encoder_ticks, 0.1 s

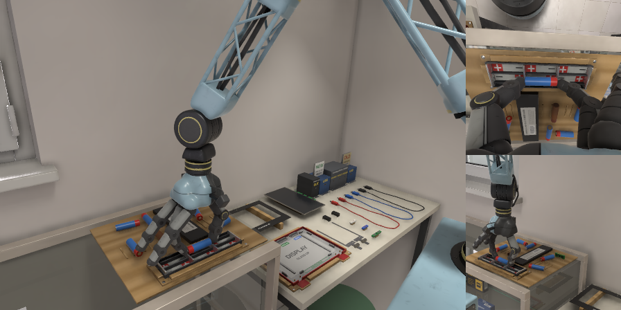R joints 0 31 16 120 -11 30 -59, 605 136 41, 0 5 -100, 14 99 5, 61, tips 0 -47 176, 30 125 156, 0 37 179, -30 125 156. Torso joints 646. Camera 106 544 465, 65 -69 -31, -73 -69 1
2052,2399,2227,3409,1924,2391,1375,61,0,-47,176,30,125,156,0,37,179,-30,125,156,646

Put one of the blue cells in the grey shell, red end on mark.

2051,2401,2226,3408,1923,2389,1375,46,0,-46,176,30,125,156,0,36,179,-30,125,156,646
